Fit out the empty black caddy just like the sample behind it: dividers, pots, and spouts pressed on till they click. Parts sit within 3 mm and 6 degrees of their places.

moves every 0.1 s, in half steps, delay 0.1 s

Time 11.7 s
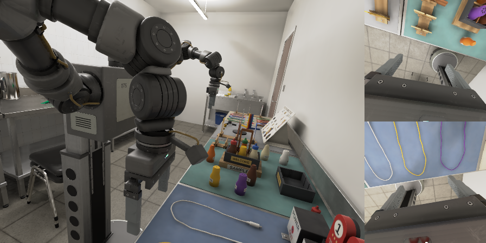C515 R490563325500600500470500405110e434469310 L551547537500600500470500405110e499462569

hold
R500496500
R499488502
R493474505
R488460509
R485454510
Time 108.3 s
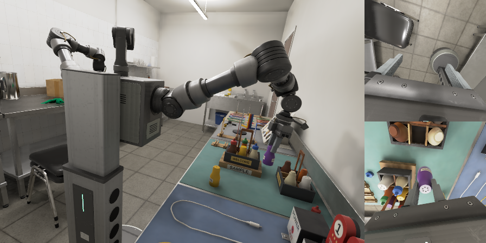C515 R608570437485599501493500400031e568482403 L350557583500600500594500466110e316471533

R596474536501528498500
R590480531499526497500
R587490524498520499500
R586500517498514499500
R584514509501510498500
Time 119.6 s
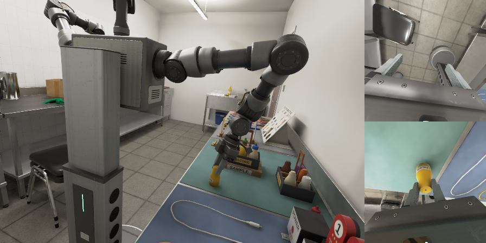C515 R545596423470595495516500401031e578476398 L350519583500600500594500466110e316434533

R503478499500494500500
R512466502500484500500
R523458503499472502500
R536458506499464502500
R545464506500462500500
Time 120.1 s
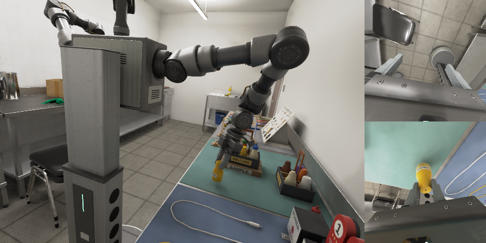C515 R548589423470595490531500405031e576472396 L350519583500600500594500466110e316434533

R548472508500462500500
R550476509500460500500
R548480508500460500500
R546482507500460500500
R545484509500460500500
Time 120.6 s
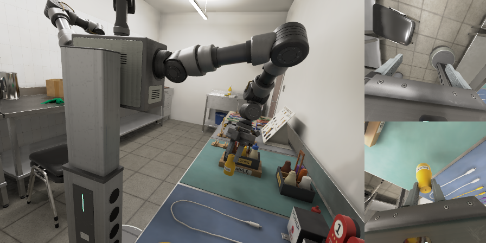C515 R561582425475595481562500422031e577470398 L350519583500600500594500466110e316434533

R545484509500460500500
R545486509500460500500
R546486507500460500500
R544488508500460500500
R544488508499462497500
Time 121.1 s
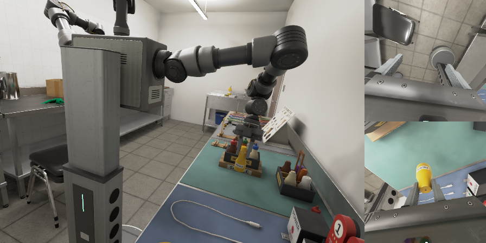C515 R573578427483595473586501449031e578471401 L350519583500600500594500466110e316434533

R544488508499462497500e507496520
R544488508500460500500e506480526
R544488508500460500500e505478528
R545488509500460500500e504486518
R545490509500460500500e503488515
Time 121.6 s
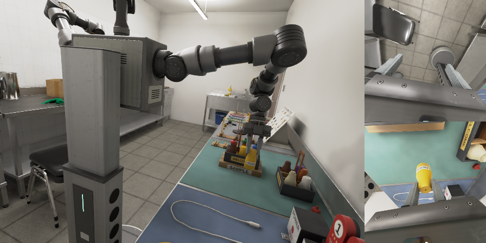C515 R584575430494595469599500483031e580469406 L350519583500600500594500466110e316434533

R544490508500460500500e501482519
R544490508501460498500e500482516
R544490510501460498500e500490509
R545492509500460500500e500494504
R546494507500460500500
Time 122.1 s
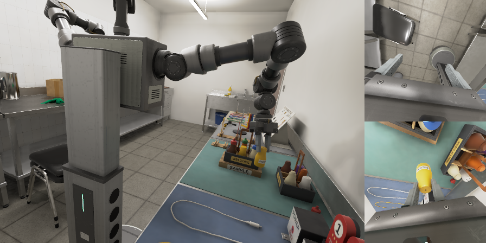C515 R596572432506595470598500520031e581466410 L350519583500600500594500466110e316434533

R546494507501460498500
R548494508501460498500
R547494505500460500500
R547496505500460500500e499504493
R551498503500460500500
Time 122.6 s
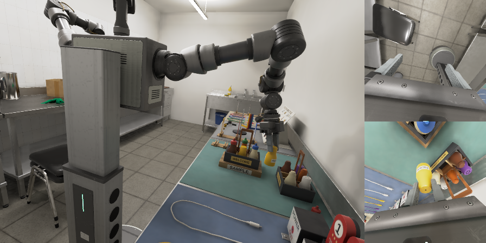C515 R609571434516595474585501553031e580465410 L350519583500600500594500466110e316434533

R551500503500462500500
R553502499500460500500
R554504497501460498500
R555510496501460498500
R553518495500460500500
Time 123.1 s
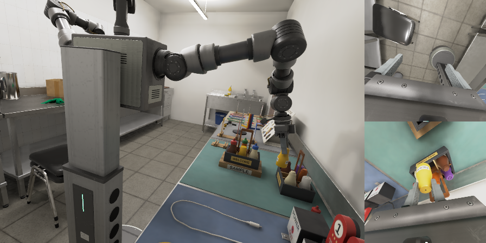C515 R623572434524595481560500580031e580465409 L350519583500600500594500466110e316434533

R546530495500462500500
R534538496501468498500
R520534497501478498500
R505526498500488500500
R499512502
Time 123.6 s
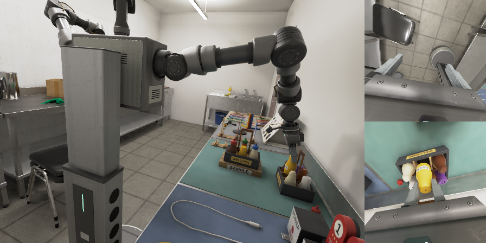C515 R632580433528595489536500593031e581469409 L350519583500600500594500466110e316434533

hold
hold
R498500499
hold
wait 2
R500508500
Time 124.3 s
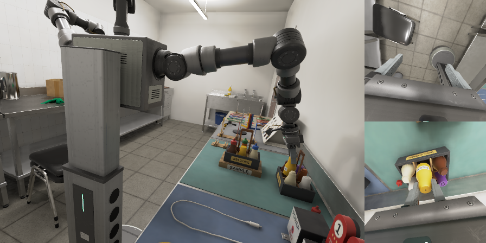C515 R632581433528595489535500594031e582471409 L350519583500600500594500466110e316434533

R498518499
R499530497
R501538498
R502544501
R499544502
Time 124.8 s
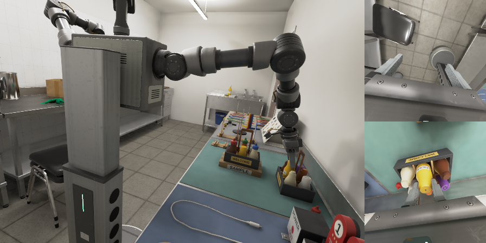C515 R632586433528595489535500594031e583475409 L350519583500600500594500466110e316434533

R500534500
R498522499
R498510499
R500502500
hold
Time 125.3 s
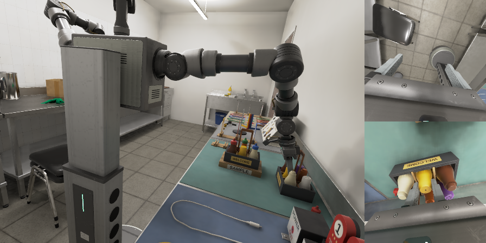C515 R632594433529595489535500594031e584481410 L350519583500600500594500466110e316434533

hold
R500502500502500501513
hold
hold
hold
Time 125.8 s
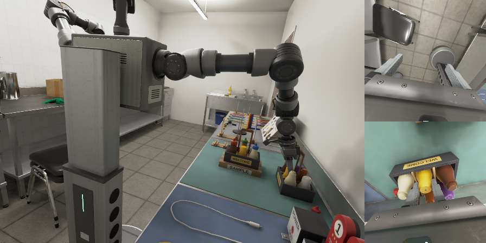C515 R632594433528595490535500594038e584481410 L350519583500600500594500466110e316434533

hold
hold
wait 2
R500486500
R500472500
R500458500
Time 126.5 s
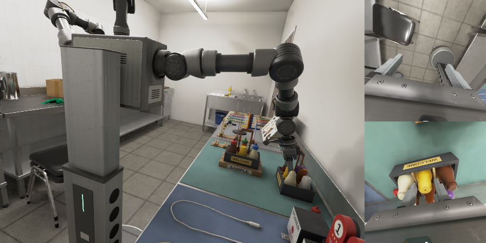C515 R632594433528595490535500594044e584481410 L350519583500600500594500466110e316434533

R498454499500500500505
R494460494
R487472482
R477476458
R469476435501500503500
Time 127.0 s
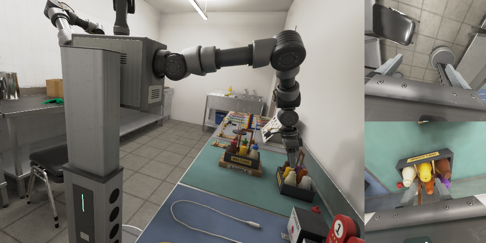C515 R630584431528595490535500594049e582471409 L350519583500600500594500466110e316434533

R474480413502500505500
R487492402503500506500
R511512397503500506500
R532532404502500508500
R546556416501500507500
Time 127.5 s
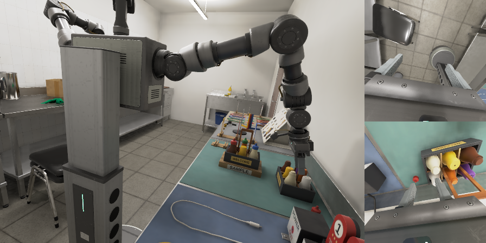C515 R626581409525597491535499594049e577461404 L350519583500600500594500466110e316434533

R548570433502500505500
R539574453
R530566471501500503500
R517548486
R507530495
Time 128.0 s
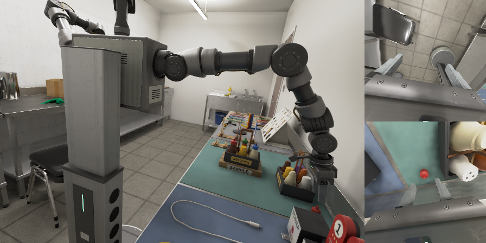C515 R637598393519598493535500594049e582481404 L351519583500600500594500466110e316434533

R501514498
R500504500
hold
hold
hold
R500508500
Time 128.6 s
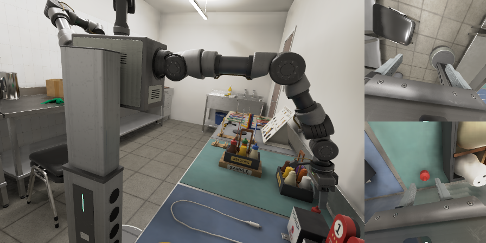C515 R638602392519598493535500594049e583485405 L350519583500600500594500466110e316434533

R499518502
R499534502
R500542500
R500538500
R500526500
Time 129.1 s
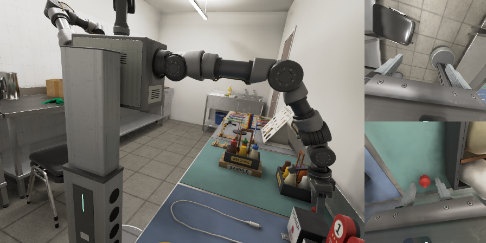C515 R638609392519598493535500594049e583491406 L350519583500600500594500466110e316434533

R500512500
hold
hold
R498500499500500500460
R500500500500500500460
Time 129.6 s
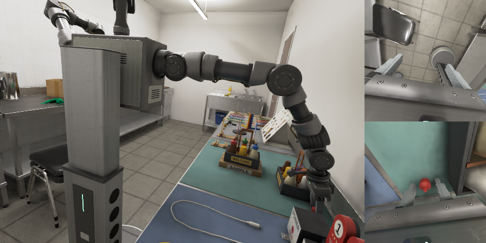C515 R638612392519598493535500594049e583494407 L350519583500600500594500466110e316434533

R500500500500500500460
R500500500500500500468
hold
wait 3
R500492500
R499482502
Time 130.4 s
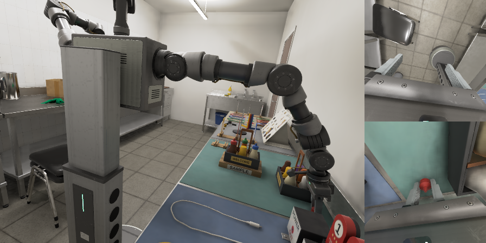C515 R638612392519598493535500594027e583494407 L350519583500600500594500466110e316434533

R493468508
R485454515
R476434523
R469420531
R465414543
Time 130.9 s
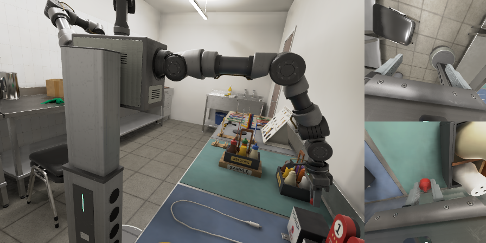C515 R635602395520598492535500594027e582483405 L350519583500600500594500466110e316434533

R463416551
R461424563
R463438576e481446497
R475460589
R488480598
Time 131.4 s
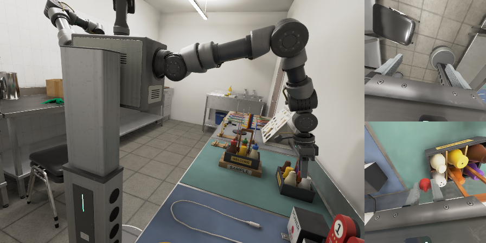C515 R626581410520598492535500594027e577462403 L350519583500600500594500466110e316434533

R506496601
R525504600
R541506593
R548506583
R542506561
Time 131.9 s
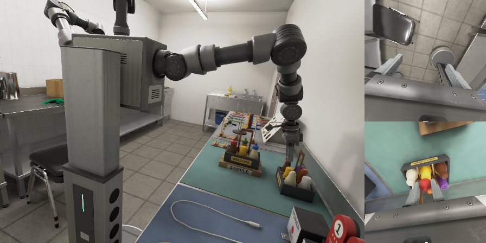C515 R629579436519598492535500594027e582470409 L350519583500600500594500466110e316434533

R532506542
R519508524
R507510508
hold
hold
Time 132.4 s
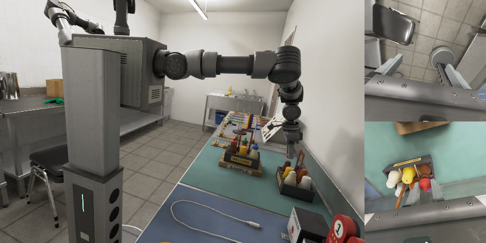C515 R636582445519598493535500594027e585483413 L350519583500600500594500466110e316434533

hold
hold
hold
R502502501
R502508501
R500512500500502500500
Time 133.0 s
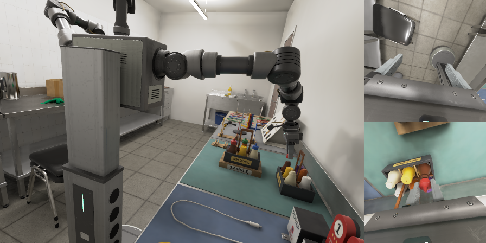C515 R636582446519598493535500594027e585484413 L350519583500600500594500466110e316434533

R498512499
R500510500
R500510500
R500512500
R500512500
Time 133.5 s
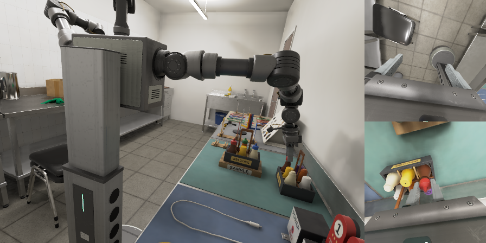C515 R636585445519598492536500593027e585487413 L350519583500600500594500466110e316434533

R500512500
R500512500
R500512500
R498512499
R500518500
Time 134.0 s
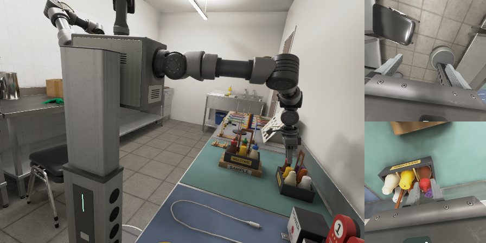C515 R636587445520598492536500593027e586489413 L350519583500600500594500466110e316434533

R500522500
R500526500
R500532500
R500534500
R500536500
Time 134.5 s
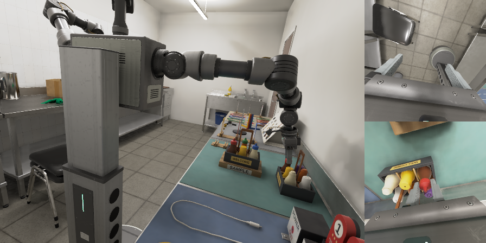C515 R636588445520598492536500593027e586491413 L349519583500600500594500466110e316434533

hold
hold
R501520498
R501506498
R502502501
R500500500501500503514
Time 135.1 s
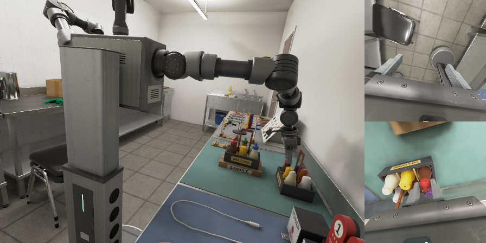C515 R636588445520598492536500593027e585489413 L350519583500600500594500466110e316434533

hold
hold
hold
hold
hold
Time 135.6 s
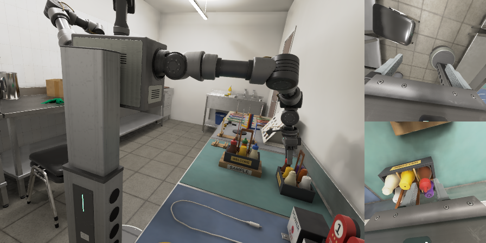C515 R636588445519598493536500593041e585489413 L350519583500600500594500466110e316434533

R500490500
R500476500
R500462500
R497458501
R496466507
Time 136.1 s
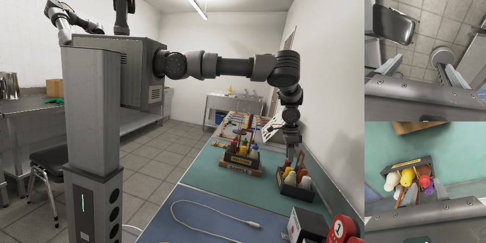C515 R636583445519598493536500593041e585485413 L350519583500600500594500466110e316434533

R494482515
R485492535500496500500
R477496551500494500500
R478498554499492502500
R482498545501492503500
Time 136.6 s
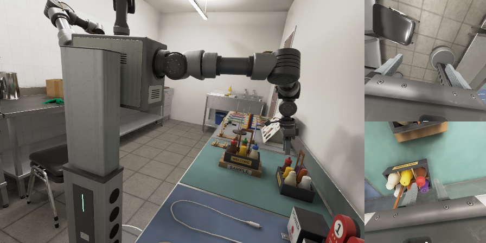C515 R633578452519598493534500594041e585486413 L350519583500600500594500466110e316434533

R484502537501492503500
R484500537501490503500e501546514
R483502539501488503500e505518521
R487500541501488503500e505504523
R486502542501488503500e506504526
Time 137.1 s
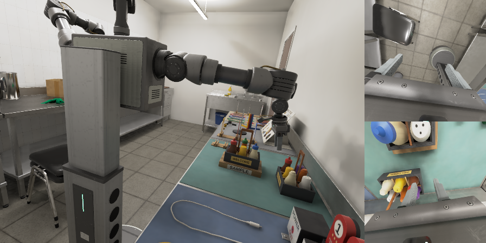C515 R629578463518598495526500597041e586500417 L350519583500600500594500466110e316434533

R487502541501488503500e506500526
R487502541501488503500e505502525
R489504542501488503500e507504533
R484514559500480504500e504514543
R476526582501472507500e506520565
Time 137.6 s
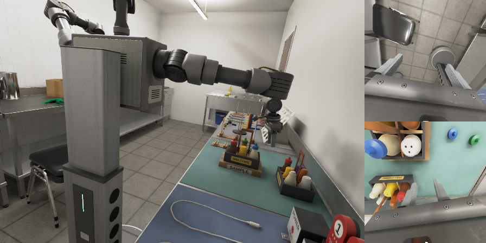C515 R625579474515599497515500599041e588501424 L350519583500600500594500466110e316434533

R469542590501470507500e503524570
R465554586501470507500e501518569
R461562577500474504500e497522564
R459562567501480503500
R462558552
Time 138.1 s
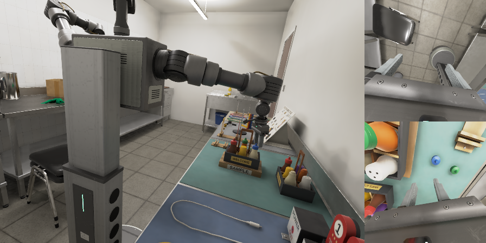C515 R617590495510600501489500599041e588506442 L350519583500600500594500466110e316434533

R472546539500496500507
R483532523
R493520510
R497510501
hold
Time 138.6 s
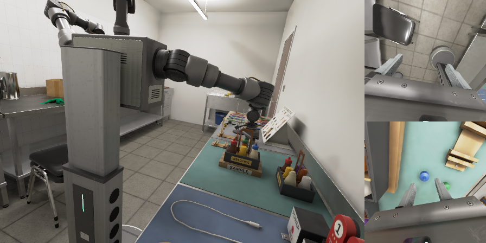C515 R611601504509600501484501599048e586512450 L350519583500600500594500466110e316434533

hold
hold
hold
R501508498501500503500
R500520496
R499534497
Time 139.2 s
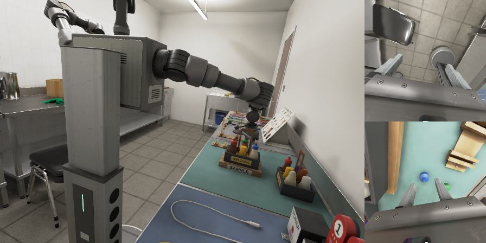C515 R611602504509600501484500599048e586513450 L350519583500600500594500466110e316434533

R498542499
R500538500
R500526500
R500512500
hold
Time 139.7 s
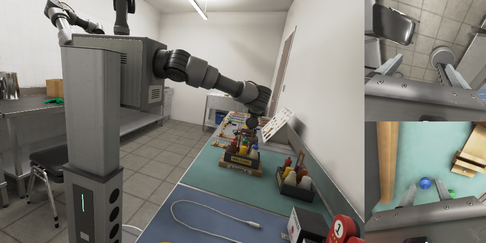C515 R611611504508600501484500599048e585517452 L350519583500600500594500466110e316434533

R500500500
R500500500500500500460
R500500500500500500460
R500500500500500500460
R500500500500500500463
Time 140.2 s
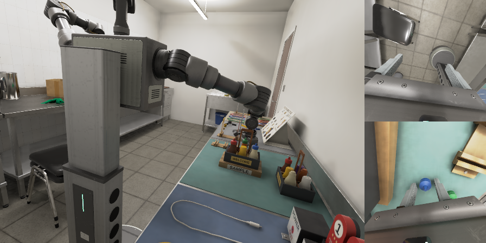C515 R611612504508600501484500599037e585517452 L350519583500600500594500466110e316434533

hold
hold
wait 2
R500488500
R501472498
R507446490
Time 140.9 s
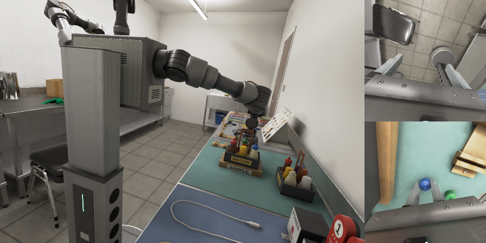C515 R611610504508600501484500599027e585517452 L350519583500600500594500466110e316434533

R514428478
R525416461
R532418440500502500500
R533428422500506500500
R531442410500510500500
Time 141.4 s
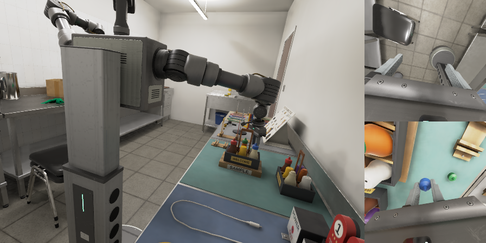C515 R617591494509600502485500599027e588507442 L350519583500600500594500466110e316434533

R523456399499516502500
R518466391499522502500
R513476389500524500500
R510482389500526500500
R509488387500528500500
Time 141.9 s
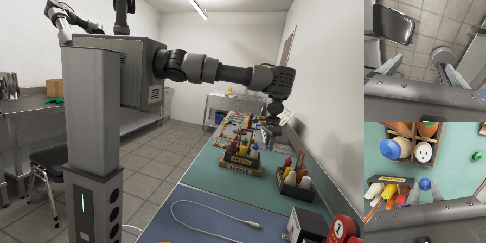C515 R622581467509600500502500600027e587497420 L350519583500600500594500466110e316434533

R509492387499528502500
R511494388499526502500e476468430
R512496386500526500500e472470435
R512500390500524500500
R511502392500520500500
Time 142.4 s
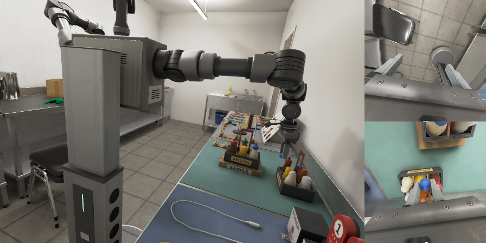C515 R625580437508600498527500596027e581487401 L350519583500600500594500466110e316434533

R510504414500514500500
R507504438500508500500
R506508464498504499500
R503508486
R501508498
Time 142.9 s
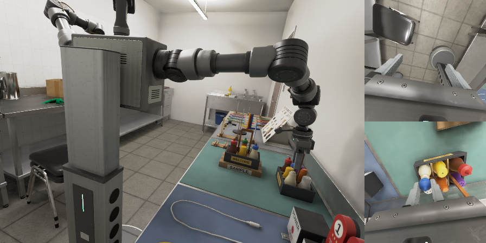C515 R627581420508600497536500593027e576482393 L350519583500600500594500466110e316434533

hold
R499500502
hold
hold
hold
R500502500
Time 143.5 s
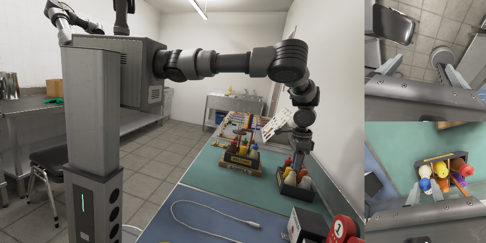C515 R627582420508600497536500593027e577482393 L350519583500600500594500466110e316434533

R499506502
R499510502
R499512502
R500512500
R500512500
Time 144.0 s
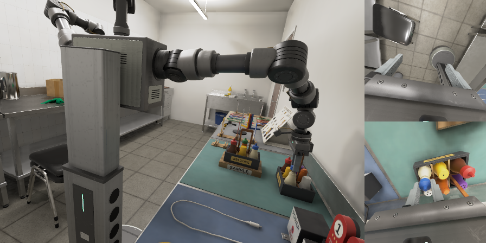C515 R627584420508600497536500593027e577483394 L350519583500600500594500466110e316434533

R500510500
R498510499
R498512499
R500512500
R500512500
